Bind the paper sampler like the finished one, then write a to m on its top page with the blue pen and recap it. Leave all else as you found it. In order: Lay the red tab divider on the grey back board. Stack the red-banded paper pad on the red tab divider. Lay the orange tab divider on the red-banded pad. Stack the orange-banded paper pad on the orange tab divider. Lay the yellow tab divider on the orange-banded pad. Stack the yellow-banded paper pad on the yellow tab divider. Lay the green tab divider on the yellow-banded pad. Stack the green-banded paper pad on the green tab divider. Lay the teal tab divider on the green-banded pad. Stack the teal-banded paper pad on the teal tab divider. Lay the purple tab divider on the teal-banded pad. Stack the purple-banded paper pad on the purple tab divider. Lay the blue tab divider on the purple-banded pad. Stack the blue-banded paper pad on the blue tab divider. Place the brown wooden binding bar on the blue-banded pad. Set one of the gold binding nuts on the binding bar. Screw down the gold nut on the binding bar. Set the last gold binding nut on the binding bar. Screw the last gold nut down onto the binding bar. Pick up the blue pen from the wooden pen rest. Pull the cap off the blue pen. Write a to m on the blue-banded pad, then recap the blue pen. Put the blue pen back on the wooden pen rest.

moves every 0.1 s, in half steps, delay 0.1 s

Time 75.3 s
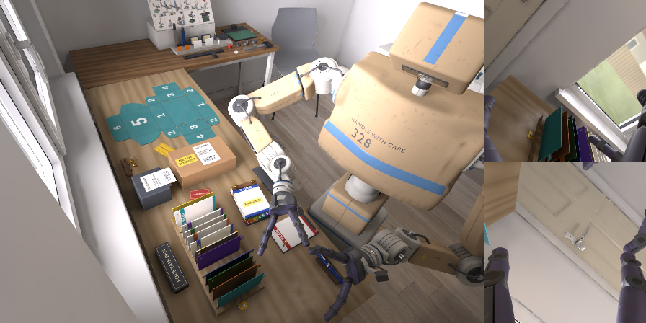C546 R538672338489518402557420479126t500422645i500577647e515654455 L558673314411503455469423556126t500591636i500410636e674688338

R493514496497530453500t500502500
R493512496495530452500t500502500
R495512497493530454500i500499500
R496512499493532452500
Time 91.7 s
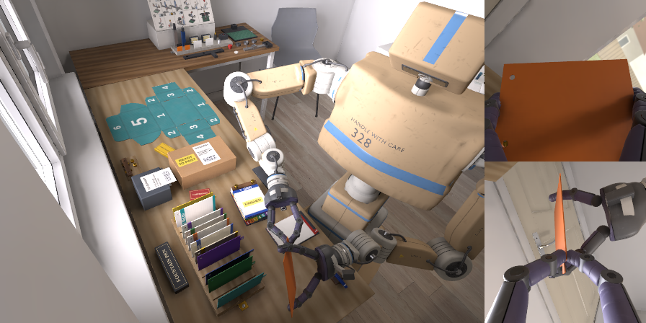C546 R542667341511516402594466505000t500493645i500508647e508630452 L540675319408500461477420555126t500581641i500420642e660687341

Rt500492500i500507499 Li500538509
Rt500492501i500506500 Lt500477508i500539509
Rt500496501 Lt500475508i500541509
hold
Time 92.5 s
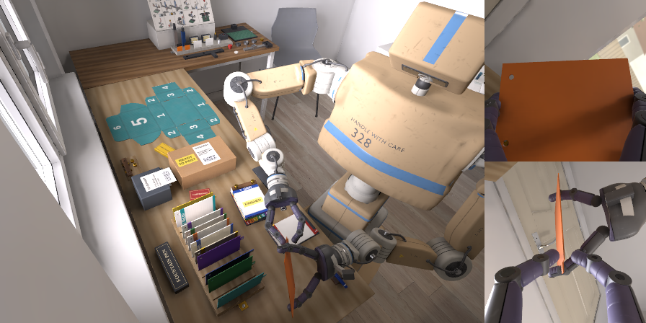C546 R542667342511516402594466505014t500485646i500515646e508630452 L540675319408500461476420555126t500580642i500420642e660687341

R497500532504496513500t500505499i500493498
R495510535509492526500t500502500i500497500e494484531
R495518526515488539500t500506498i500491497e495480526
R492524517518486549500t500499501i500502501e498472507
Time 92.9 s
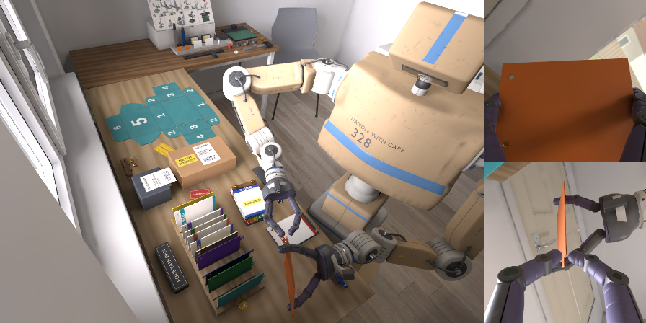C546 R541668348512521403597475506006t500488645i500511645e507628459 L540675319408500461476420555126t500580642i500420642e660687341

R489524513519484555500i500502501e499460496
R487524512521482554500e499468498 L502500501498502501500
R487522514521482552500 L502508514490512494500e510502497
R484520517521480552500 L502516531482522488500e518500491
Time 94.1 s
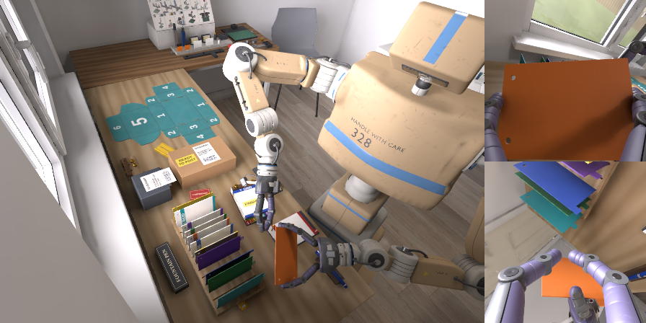C546 R530684360498570428553562558007t500488646i500512646e508608454 L543690343403523511500458591126t500579642i500420642e667678324

R478510527527472544500 L535530559464548477500
R479510529529472546500e516476462 L540530562466548476500
R479508529529472546500e515482465 L545530558466548476500
R477506529529472544500 L547530557467550478500
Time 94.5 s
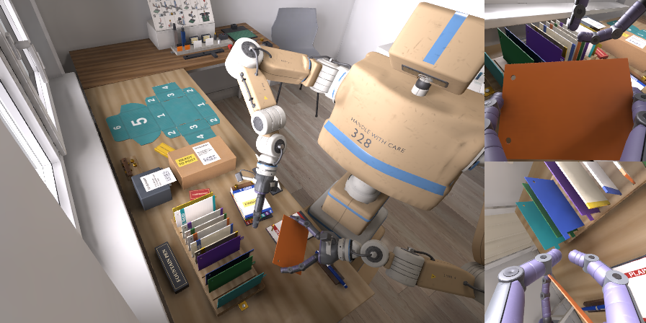C546 R523688367484580443512559580007t500488646i500512646e512601447 L552700358420548535531482594126t500580642i500420642e661668315

R477506529530472541500 L549528555467548478500
R477508529532472541500e518492460 L553526556467550478500e441452489
R477508529534472540500e516500460 L556524553467550478500e436450495
R476510532534470540500 L558524550467550478500
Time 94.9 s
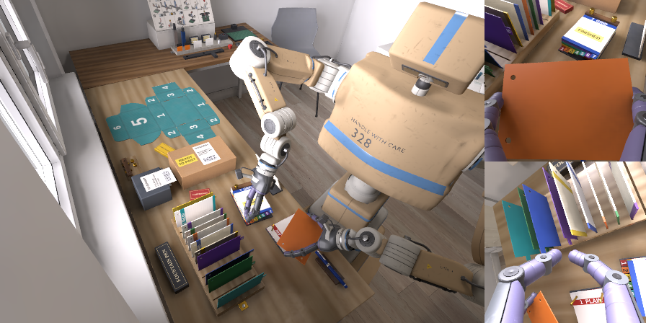C546 R518690373470584455481541589007t500488646i500512646e515598442 L562706368440566545557496582126t500580642i500420642e653661313

R476512532534470538500e516510460 L560522550469550479500
R475516530533472536500e514518461 L559520546472546481500
R478522519526480526500e511522466 L542524530480532487500
R481524505514490515500e502530479 L521526515488516493500
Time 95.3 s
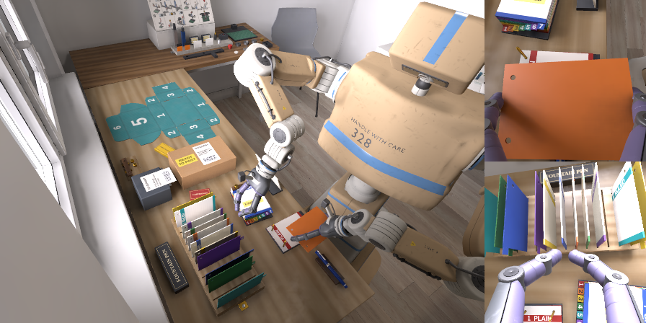C546 R512693380455583467453509588008t500488646i500512646e518599434 L575712378467583545582502557126t500580642i500420642e640653315

R490516501506496507500e496524493 L508516506495506497500
hold
L502498501
hold
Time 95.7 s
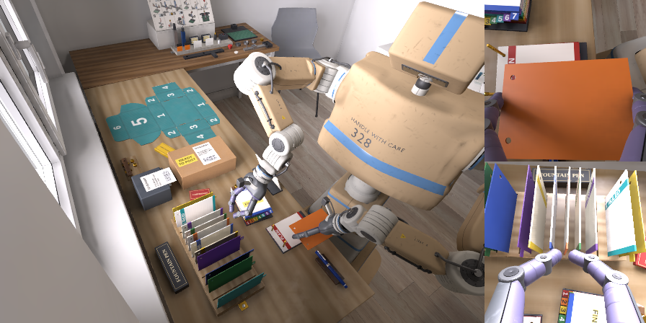C546 R509697380451582471449500586008t500488646i500512646e518603431 L578716380473587542586502550126t500580642i500420642e637653317

R502498499 L499496504
R495506497 L486494518503500503500
R491514496 L470494533504500507500
R486522494e489532505 L453494534504500507500
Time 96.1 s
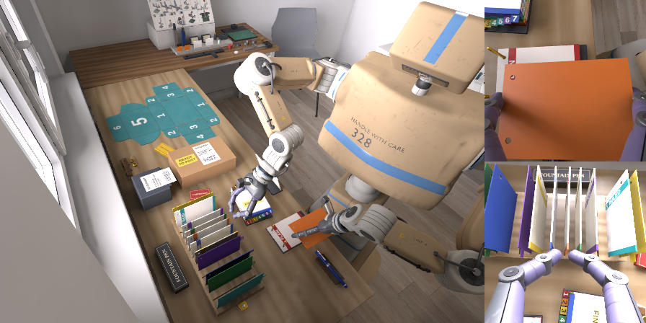C546 R508698380451582471449500586008t500488646i500512646e518605431 L575716383472586544586503550126t500580642i500420642e635654319

R483526492498500501500e485544506 L444496524502498508500
R486520494e489534505 L444502509502498506500
R493510496e495518504 L458506497
R499504498 L476508494501500502500
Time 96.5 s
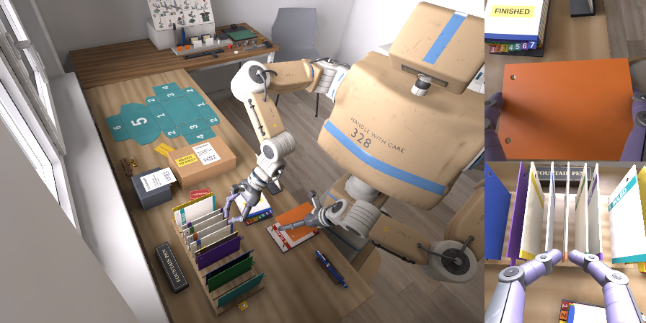C546 R505703378451582471449500586008t500488646i500512646e516610432 L565716387469584545586505551126t500580642i500420642e630654324

Rt500505500i500497501 L490510494
Ri500497501 L498510499
Rt500506500i500496501 L502510499t500473508i500552508
Rt500505500i500495500 L504508501
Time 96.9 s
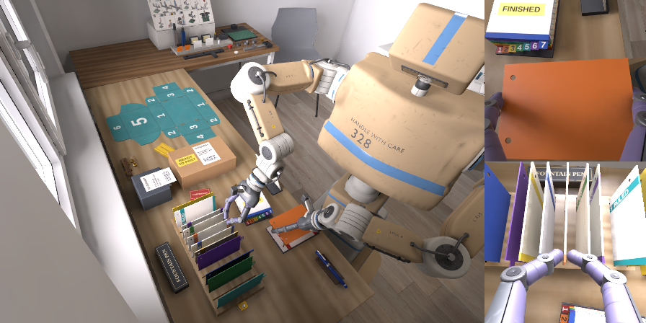C546 R504703378450582470449500586001t500491646i500509647e516611433 L561719386468583545586505551126t500580642i500420642e629655326

Rt500510495i500485493 L502508499
Rt500520488i500470481 L502510499
Rt500527481i500461470 L502510501
L502504501
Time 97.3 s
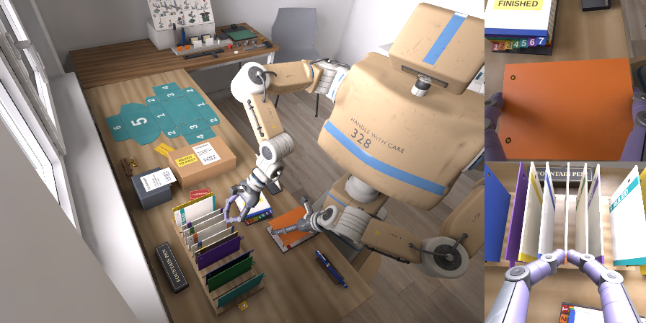C546 R504703378450582470449500586000t500494646i500507647e516611433 L561721386468583545586505551126t500580642i500421642e629656326

Rt500527482i500461471
Rt500527483i500462472
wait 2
L502504499
L502510499498500499500t500480507i500539509
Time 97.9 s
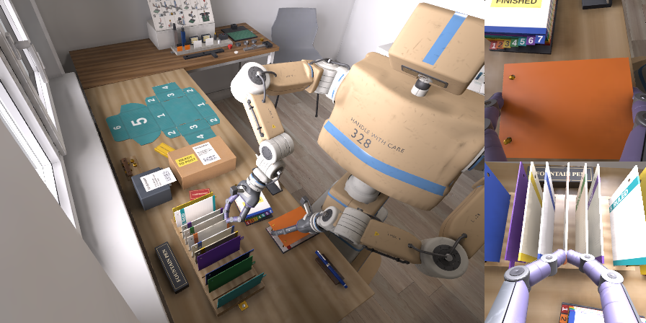C546 R504703378450582471449500586000t500494645i500507646e516611432 L561722386468583545586506551126t500580642i500420642e629656327

L502512499495500497500t500493503i500513505
L502510499t500501499i500499499
L502504499t500503498i500497498
L502500499498500501500t500504497i500496497
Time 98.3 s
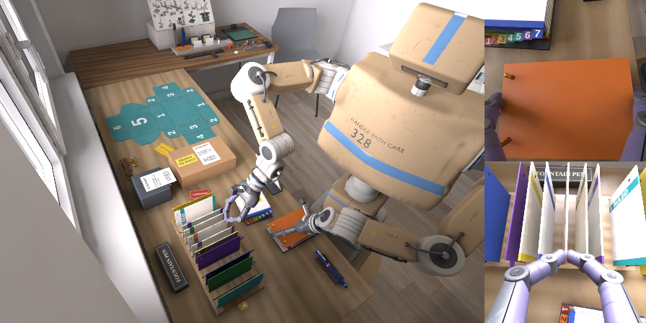C546 R504703378450582471449500586000t500494645i500507646e516611432 L561725385469585543586505551126t500581641i500419642e628657328

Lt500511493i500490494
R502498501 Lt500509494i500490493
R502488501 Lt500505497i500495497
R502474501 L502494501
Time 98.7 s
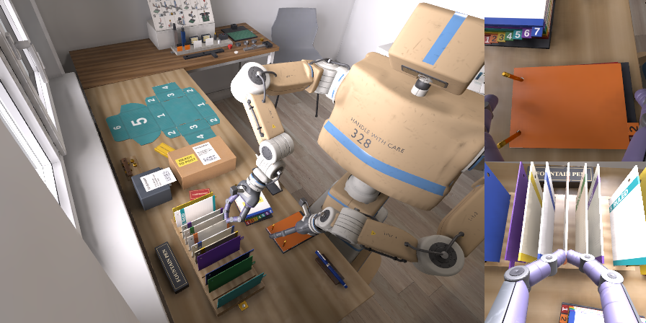C546 R504703378450582471449500586000t500494645i500507646e516611432 L561725385469585543586506551126t500591635i500411636e628657328

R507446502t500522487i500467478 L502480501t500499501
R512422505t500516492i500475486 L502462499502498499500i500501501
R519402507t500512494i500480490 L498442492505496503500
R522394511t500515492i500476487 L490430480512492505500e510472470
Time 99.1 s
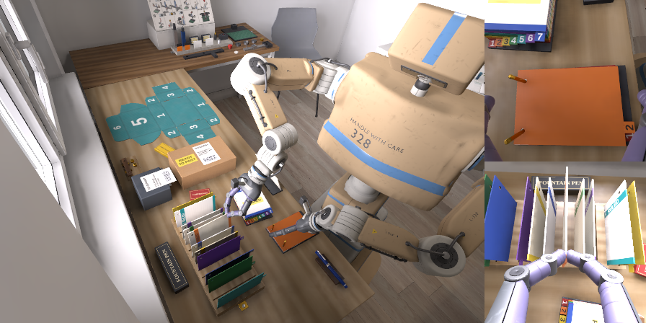C546 R505693378451582470449501586000t500494645i500507646e516604435 L560721385469585543586506551126t500591635i500410636e628655327

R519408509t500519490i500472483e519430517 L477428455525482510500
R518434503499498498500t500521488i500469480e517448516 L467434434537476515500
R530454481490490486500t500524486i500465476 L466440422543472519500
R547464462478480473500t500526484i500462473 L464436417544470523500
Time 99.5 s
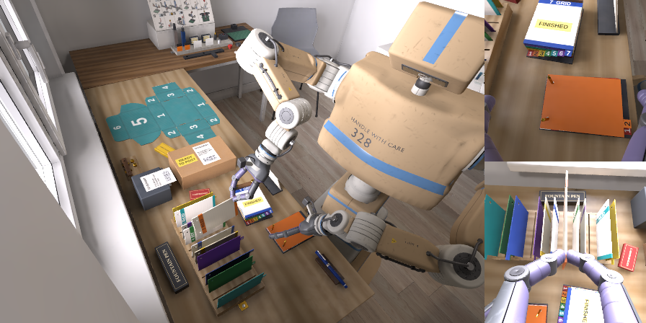C546 R509675380451582469448501585000t500494646i500507646e519590439 L555707377458574552579502562126t500591635i500410636e634652319

R564476455470472461500t500527483i500461471 L469436417542472526500
R573484455469470455500 L473438418540472526500
R579492461470468450500 L478438415539472529500
R580498467469468448500 L482440412537472529500
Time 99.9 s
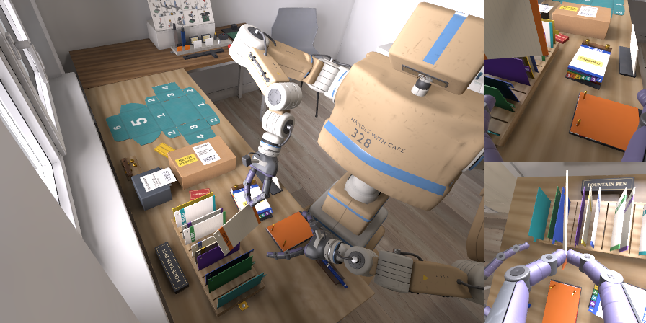C546 R522670370481583448438531572000t500494645i500507646e513594453 L548692359435547560564492576126t500591635i500410636e648658313

R566500475472472458500 L486452429527478524500
R548500487479480469500 L492466450519484517500
R528498494486488481500 L497480474511490511500
Rt500524485i500463474
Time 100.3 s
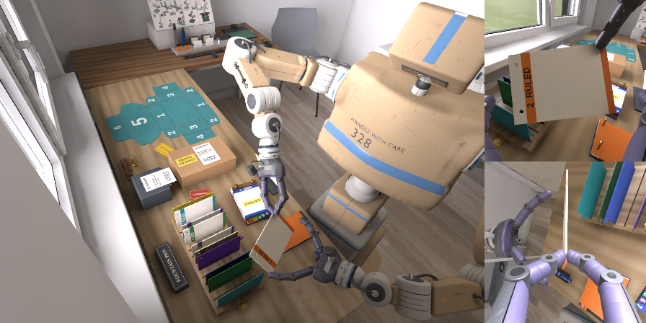C546 R537670364517572433441562551000t500494645i500507646e507607463 L544681343420522555553485583126t500591635i500410636e656663312

Rt500519489i500470481
Rt500513493i500478488 L502498501
Rt500512494i500480489
hold
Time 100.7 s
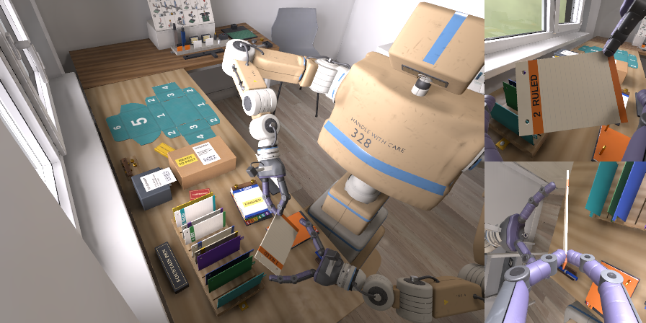C546 R538669364521570431442565548000t500494646i500507646e507609464 L544681342418520554552485584126t500591635i500410636e657664313

R504498501
L501496504
hold
hold
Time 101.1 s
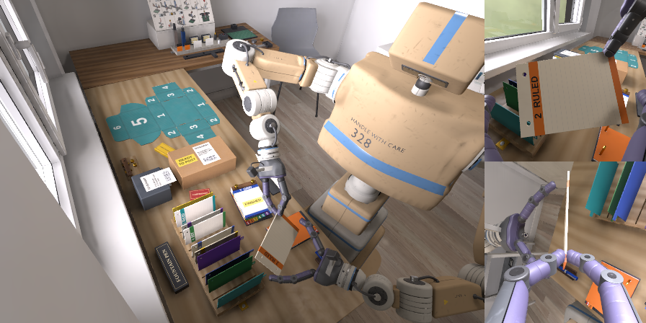C546 R538670364521570431442565548000t500493646i500507646e507609464 L543681342418520554552485584126t500591635i500410636e657664313

hold
L496504509505498496500
L487510520510496493500
L476514527510494493500
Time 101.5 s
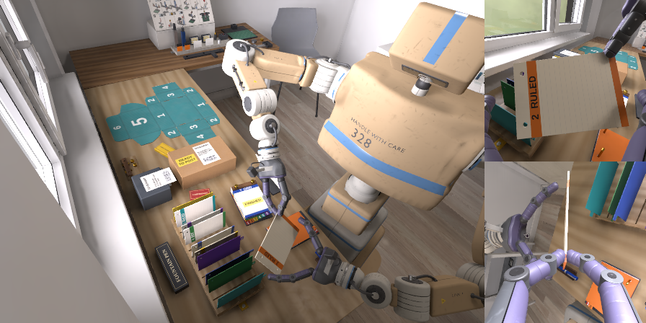C546 R538670364521570431442565548000t500493646i500507646e507609464 L542682344418520554551482584126t500591635i500410636e656664313

L471516531510494491500
L474510526
L482504517
L492500508
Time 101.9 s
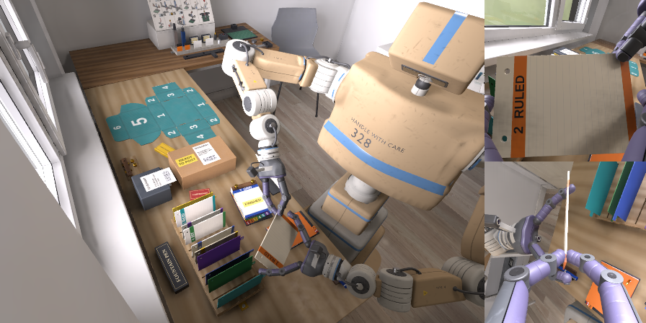C546 R538670364521570431442565548000t500493646i500507646e507609464 L536685349418521553547474584126t500591635i500410636e651666318

hold
hold
Lt500495504i500506504
Lt500489508i500512508
Lt500489508
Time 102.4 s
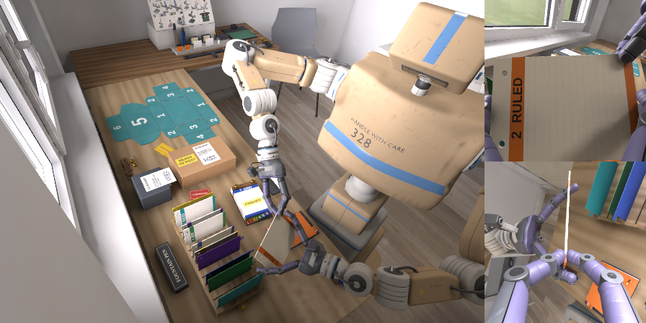C546 R538670364521570431442565548000t500493646i500507646e507609464 L535685350417521553547474584126t500588637i500412638e649666319

Lt500488507
Lt500500499i500503501
Lt500498500i500509503
Lt500496501i500514505
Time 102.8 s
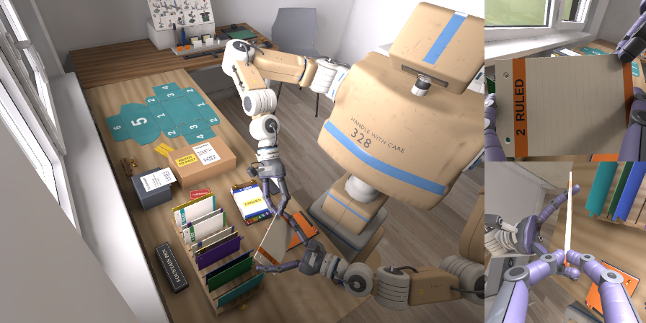C546 R538670364521570431442565548000t500493646i500507646e507609464 L536685350417521553547474584126t500583641i500416641e650666319

Lt500494503i500512505
Lt500493503
hold
hold
Li500511505
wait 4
L504496499
hold
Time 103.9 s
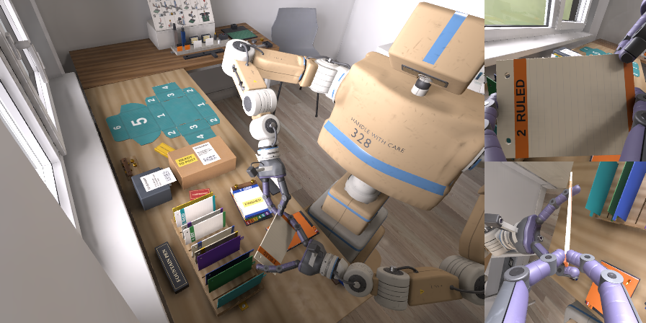C546 R538670364521570431442565548000t500493646i500507646e507609464 L536685350417521553547474584126t500582641i500418641e650666319

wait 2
Lt500487505i500524508
Lt500476508i500541509
Lt500470509i500550509
hold
Lt500470508
hold
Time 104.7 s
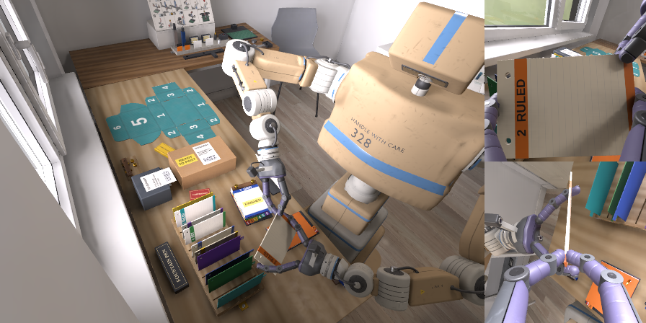C546 R538670364521570431442565548000t500493646i500507646e507609464 L536685349417521553547474584126t500580642i500421642e650666318

Rt500510495i500485492
Rt500503499i500495498
Rt500499500i500501500
Rt500497500i500503500
Rt500495500i500505500
Rt500492500i500507500
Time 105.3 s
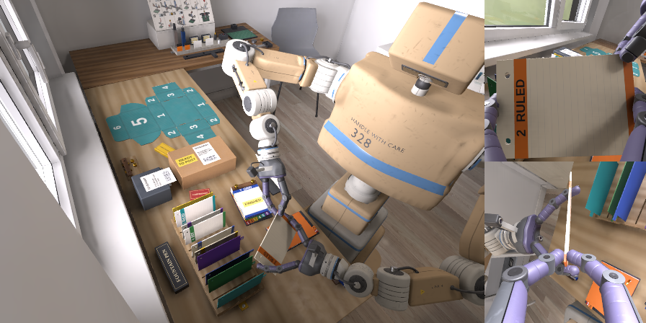C546 R538670364521570431442565548002t500491646i500509646e507609464 L536685349417521553547474584126t500580642i500420642e650666318

Rt500494500
Rt500497500
Ri500501500
hold
R501496502
R499488511
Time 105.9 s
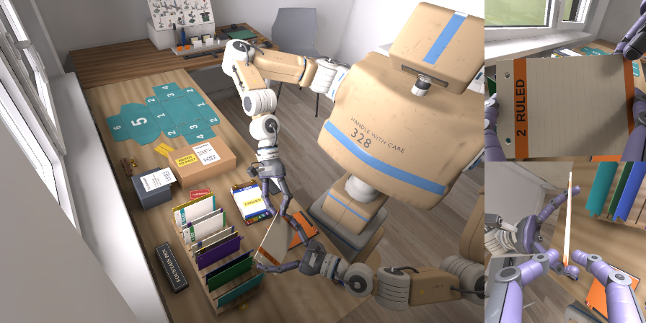C546 R538670364521570431442565548014t500484646i500515647e507609464 L536685349417521553547474584126t500580642i500420642e650666318

R494480522502502501500t500501500e502484520 L505498503
R476494540507506509500t500505498i500493498e504480528 L519508517490508494500
R456514552513512517500t500503500i500497500 L536522532479518485500e497474480
R441534558519518524500t500506498i500491497 L550534546469524478500e491464475
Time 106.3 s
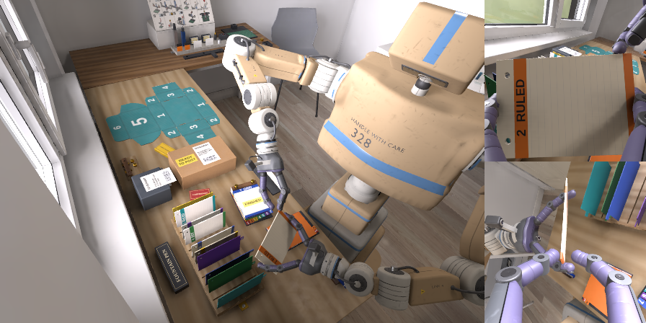C546 R535668369517572432441562551012t500486646i500514646e507606469 L537686351419524554549476584126t500580642i500420642e650666318

R430550561523522531500t500499501i500501501 L564542559461530473500
R425556567524524535500t500499501 L575548562457534473500
R426554570524522535500t500498501 L579548561458536474500
R429550574524522533500 L583548560458536476500
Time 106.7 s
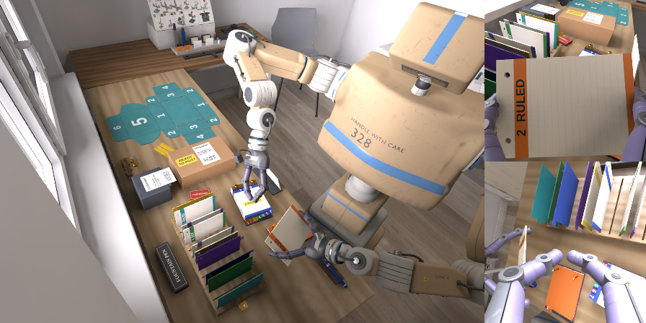C546 R519679382492582443439541568006t500488646i500511646e508605472 L550696363438552559563488577126t500580642i500420642e648659314

R428548576524522535500 L587548559456536477500
R429544580524520535500e498504484 L588546556457536479500e454470513
R433540579522518533500e498508484 L585546551459534480500
R449536554515514525500e496516478 L557542534473524487500
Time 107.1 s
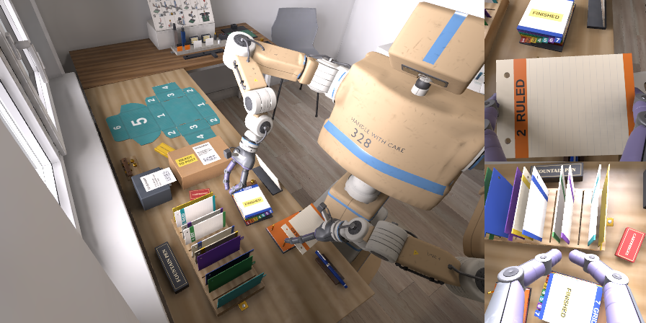C546 R500691402461584463445510583008t500487646i500512647e507607471 L572709377467581548582499558126t500580642i500420642e639653316

R464534527510508514500 L530534519488512493500
R481518507506504507500 L512518507
L505504503500502500500
hold
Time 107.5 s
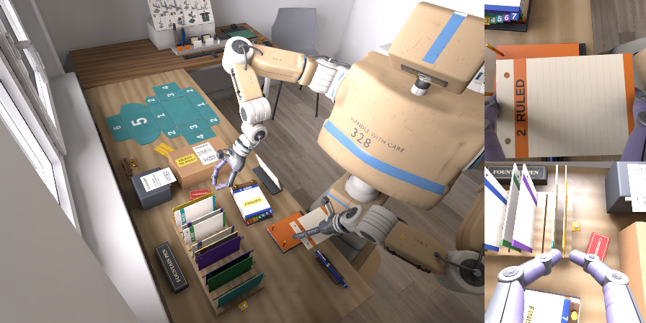C546 R493697407451582471449500586008t500487646i500512647e507610469 L578716380474586543586500551126t500580642i500420642e638654317

R504498501
R502500499 L501498502498500499500
R497506497 L488496516495500497500
R492512494498500501500 L471496531491500496500
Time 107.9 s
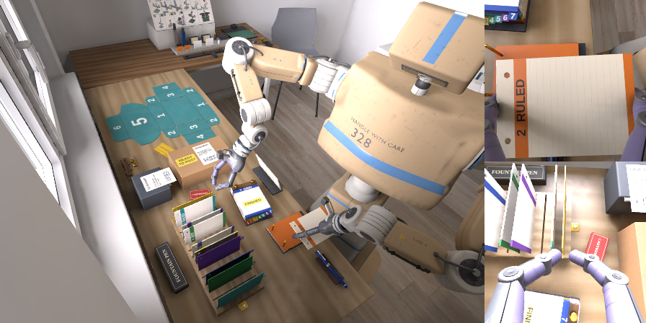C546 R493697407451582471449500586008t500487646i500512647e507610468 L577716381475587542586500550126t500580642i500420642e635654319

R485520492 L452498530490500494500
R483524490e495536504 L441500521490502494500
R487520491 L446504507
R495510495 L460506497496500499500
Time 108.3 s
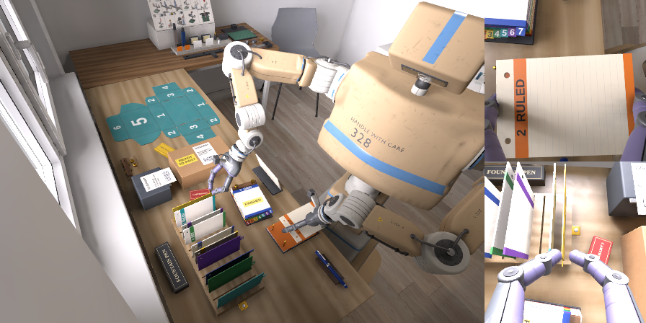C546 R489702405451582471449500586008t500487646i500512647e506615469 L568717386479590537587500550126t500580642i500420642e624650328

R501500496 L475508492
R502498499t500505500i500495500 L491510496
R502498501 L499510498
Rt500505500i500495500 L502508499
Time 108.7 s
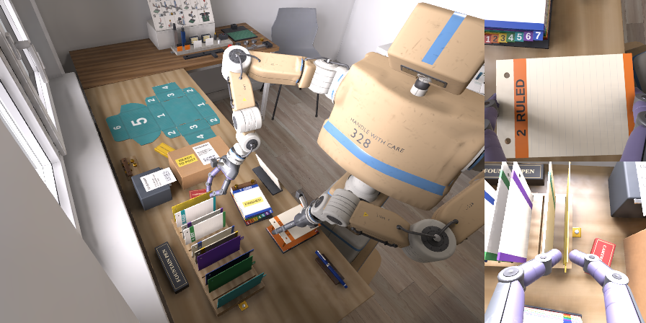C546 R488704405451582470449500586007t500488646i500512647e506617469 L561719385480591536587500549126t500580642i500420642e620648333

Rt500505500i500495500 L502508499
Rt500510495i500485493 L502508499
Rt500520488i500471481 L502510501
Rt500527482i500461470 L502510501
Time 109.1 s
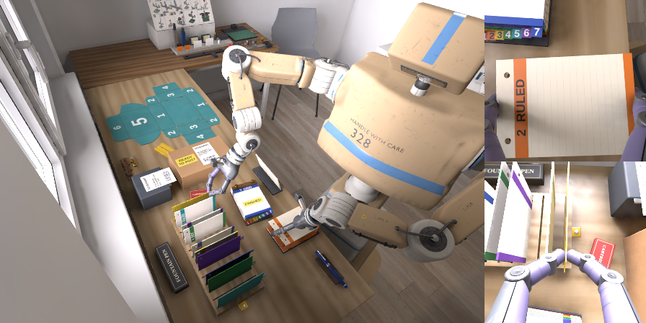C546 R488704405451582470449501586000t500493646i500508647e506617469 L561722385479591535587500549126t500580642i500420642e621650333

Rt500526483
Rt500526483i500462472
hold
hold
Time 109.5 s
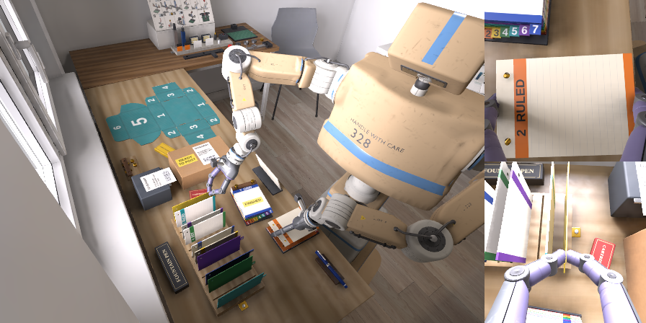C546 R488704405451582470449501586000t500495645i500506646e506617469 L561723385479591535587500550126t500580642i500420642e621650333

L504502499
L504508499t500478507i500536509
L504510499t500493503i500512505
L504510499501500502500t500501500i500499500
Lt500503498i500497498
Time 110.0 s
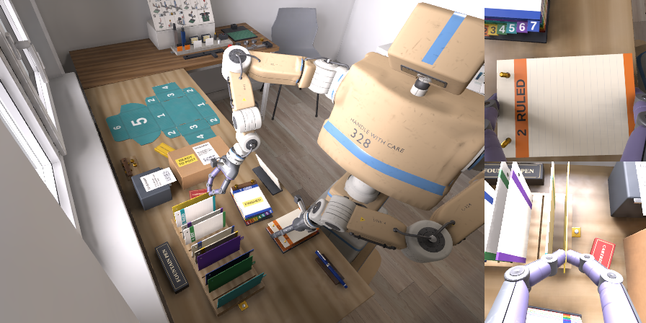C546 R488704405451582470449501586000t500495645i500506646e506617469 L561725385479591536587500550126t500581641i500420642e621651334

Lt500504497i500496497
Lt500509493i500491494
Lt500509494i500489493
Lt500505498i500494497
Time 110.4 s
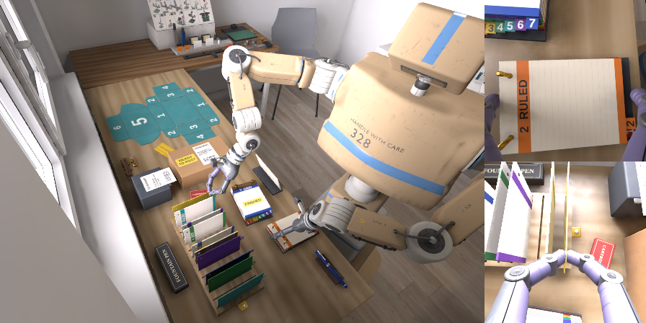C546 R488704405451582470449500586000t500495645i500506646e506617469 L561726385479591536587501550126t500586637i500415638e622652333

L502494499i500500501
L502480499t500499502i500502502
R504494501 L502464499t500499501
R504482501 L498448494505496503500
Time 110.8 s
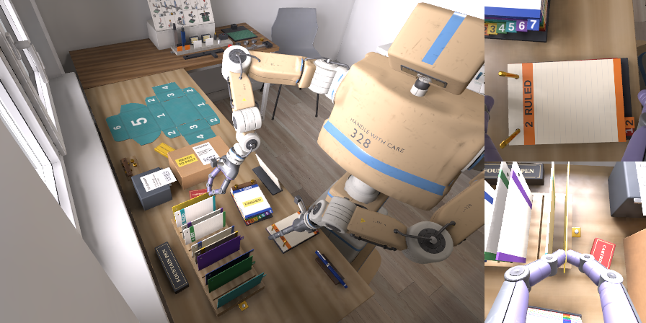C546 R488704405451582470449500586000t500495645i500506646e506617469 L561724385479591536587501550126t500592635i500409636e621651333

R504466501 L493442490510488507500e514482469
R509438502 L481454478519476516500
R514412504 L472470468527466524500
R519394509 L473478464530462527500
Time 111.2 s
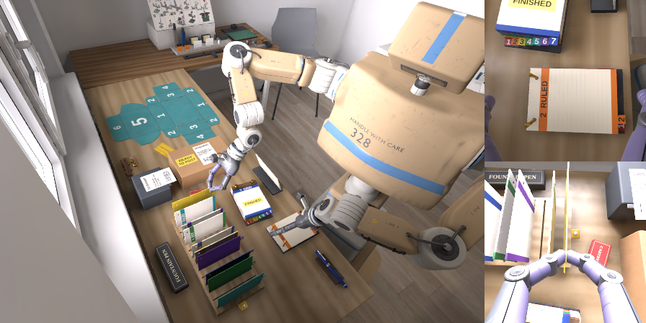C546 R489697405451582470449501586000t500495645i500506646e506612470 L558714382469586540581502558126t500591636i500410636e625650327

R522386511e516430514 L475476461530460527500
R516414504498498499500e516448519 L479474462528458527500
R508446492493494496500e509478526 L483472461528458527500
R503466460475484486500 L487470460528458525500
